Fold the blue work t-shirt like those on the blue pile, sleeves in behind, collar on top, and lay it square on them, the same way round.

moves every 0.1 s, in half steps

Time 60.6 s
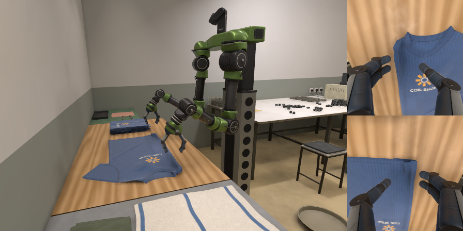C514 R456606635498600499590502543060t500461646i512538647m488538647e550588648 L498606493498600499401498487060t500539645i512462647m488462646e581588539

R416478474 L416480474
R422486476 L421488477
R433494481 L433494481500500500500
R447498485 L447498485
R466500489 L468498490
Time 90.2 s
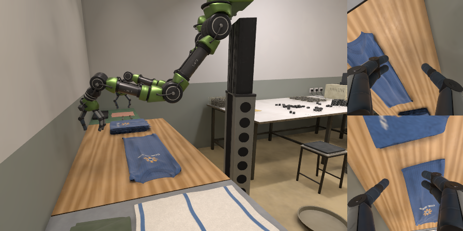C514 R401572637504600500598497517069t500456646i512543647m488543647e500532628 L398573488503600500402503521070t500544646i512457647m488457647e498532499

R508504498507492500500 L505502506
R509506497510488500500 L506504509500504500500
R511510495514482497500 L507508512500506500500
R512512493518476498500 L507510512501510498500
R513516495522470496500 L507512515499512497500
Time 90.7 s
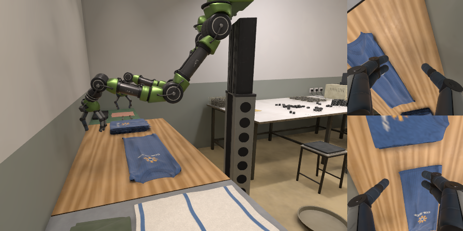C514 R402574636504599509596493528069t500456646i512543647m488543647e501533626 L399574490504600500403504525070t500544646i512457647m488457647e499532500

R515518493527466496500 L508514517499512497500
R514516490528462498500 L508516520499512497500
R514514490528460498500 L510518521501512498500
R514514490528460498500 L510518521501514498500
R512514489528460495500 L510516521501514498500
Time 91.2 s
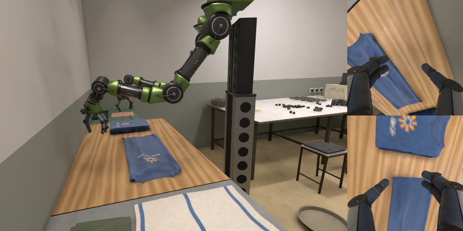C514 R405578635501596529584483551069t500456646i512543647m488543647e504535623 L401578494506600499406506534070t500544646i512457647m488457647e499533501

R511512488528460495500 L510516521499514497500
R509510487528460495500 L510516521499514497500
R507510486527460496500 L510516521500514500500
R507508486527460496500 L511516520500514500500
R506508485527458496500 L511516520500512500500
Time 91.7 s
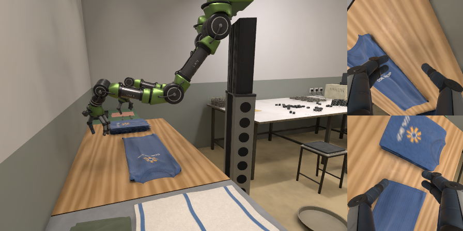C514 R406580633494589545568470567069t500456646i512543647m488543647e507537619 L402581498507600499409507542070t500544646i512457647m488457647e500533502

R506506485527458496500 L510516521501512498500
R505506482525458495500 L510516521501512498500
R504506481525458495500 L510516521501514498500
R503506478525458495500 L510516521501514498500
R503506478525458495500 L510516521501514498500
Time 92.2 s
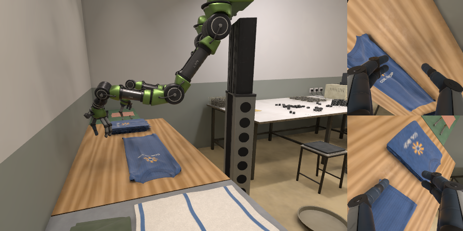C514 R406581630481580557545455577069t500456646i512543647m488543647e510539617 L403585502508600498414507550070t500544646i512457647m488457647e501534503

R503504475525458495500 L511516522501514498500
R504504473525458495500 L513516521500512500500
R502504472523458494500 L513514521500512500500
R503504471523458494500 L511514520502512501500
R504504469523458494500 L510514521503514499500
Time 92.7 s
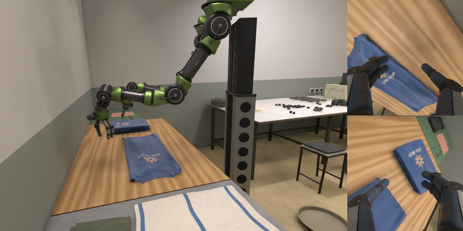C514 R405582624464569563517439577069t500456646i512543647m488543647e514540614 L406589507508600498419508559070t500544646i512457647m488457647e502535505

R504506466523456494500 L510516521503514499500
R503506463522456496500 L511516522501514498500
R503506463522456496500 L511514522501512498500
R506506463522458493500 L513514521500512500500
R507506461522458493500 L511514520502512501500
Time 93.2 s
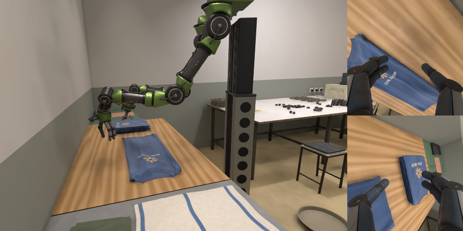C514 R405584617449562560493428569069t500456646i512543647m488543647e518542612 L407592511509600498425508565070t500544646i512457647m488457647e502535506

R507506461522456493500 L511516520502514501500
R508506457522456493500 L511516522503514499500
R509508458522456493500 L511516522503512499500
R511510456522456493500 L511514522503512499500
R513512456520456492500 L513514521502512501500
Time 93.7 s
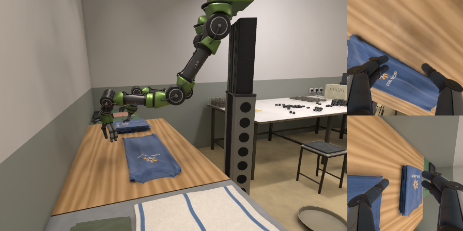C514 R406585608435556551470419551069t500456646i512543647m488543647e521544610 L409595515509600499431507572070t500544646i512457647m488457647e503536507

R514510454520456492500 L513514521502512501500
R517510454520456492500 L513514521502512501500
R517512454520456492500 L513514521503512499500
R520514453520456492500 L513514521503512499500
R521514451520456492500 L513514521502512501500
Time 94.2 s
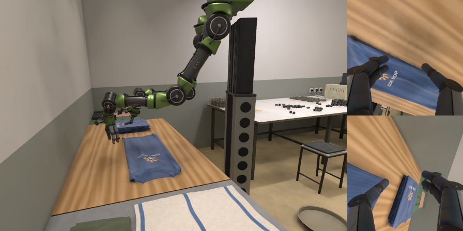C514 R409588597423554535451416524069t500456646i512543647m488543647e525545609 L411599520508600500438505579070t500544646i512457647m488457647e504536508

R524516451521456490500 L513514521502512501500
R526516452521456490500 L513514523503512502500
R527516453521456490500 L514514522503514502500
R530518453518456491500 L514514522503512502500
R532518454518456491500 L513514521503512499500
